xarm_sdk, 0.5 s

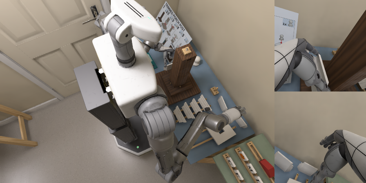R 542 -298 902, 37 0 -93, 93 1 37, 104, tips 9 -10 133, 25 112 135, 7 113 135, -11 113 131. L 418 204 824, -2 -80 -59, -100 -1 4, 70, tips 9 8 134, 16 -109 135, 7 -48 68, -11 -46 61. Base. Camera -9 -349 1997, 8 36 -93, 92 -39 -8
right.set_servo_cartesian([542.2, -298.1, 902.2, 158.0, -0.1, 90.4])
right.set_gripper_position(850)
right.move_thumb(8.8, -10.0, 133.1)
right.move_index(24.9, 112.3, 134.9)
right.move_middle(6.5, 112.8, 135.3)
right.move_ring(-11.4, 113.2, 131.3)
left.set_servo_cartesian([417.8, 203.7, 823.6, 176.1, -53.5, -86.3])
left.set_gripper_position(571)
left.move_thumb(9.1, 7.5, 133.8)
left.move_index(16.3, -108.7, 135.3)
left.move_middle(6.9, -48.1, 68.5)
left.move_ring(-10.8, -46.1, 60.9)
base.move(0.0, 0.0, 0.0)

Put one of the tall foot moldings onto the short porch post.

right.move_thumb(8.8, -9.9, 133.1)
right.move_index(24.9, 112.2, 134.9)
right.move_middle(6.5, 112.7, 135.4)
right.move_ring(-11.4, 113.1, 131.4)
left.set_servo_cartesian([415.2, 164.5, 833.4, 175.8, -54.4, -85.6])
left.set_gripper_position(447)
left.move_thumb(9.0, -6.8, 136.3)
left.move_index(16.3, -94.4, 138.1)
left.move_middle(6.9, -48.0, 68.4)
left.move_ring(-10.8, -46.1, 60.6)
base.move(0.2, -0.1, 0.0)
